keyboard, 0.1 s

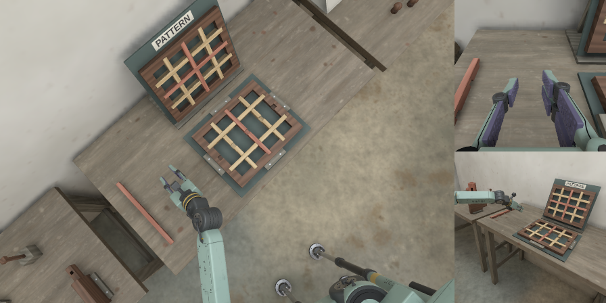R -198 1072 129, -58 57 59, 71 0 70, 38. Base. Camera 1162, 0 98 20, 100 0 0

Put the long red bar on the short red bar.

> a20 s14
